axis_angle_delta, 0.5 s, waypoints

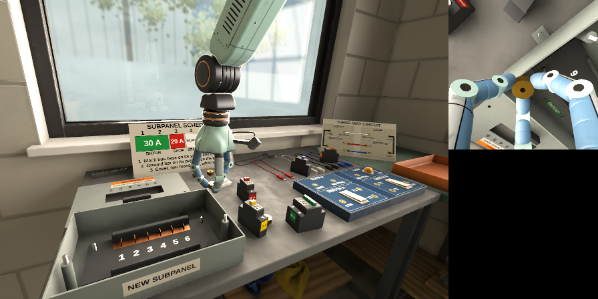R 450 104 98, 0 0 -100, -36 93 0, 20, tips 0 -18 145, 16 9 145, -15 8 145. Base. Camera 32 279 330, 86 -41 -30, -42 -91 5

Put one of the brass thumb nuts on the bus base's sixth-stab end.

position: -2.1 3.6 -2.5; rotation: 0.00 0.00 1.00 36.9; gripper: 0.5; thumb: 0.0 1.0 -0.5; index: -1.2 -0.7 -0.7; middle: 1.1 -0.7 -0.6
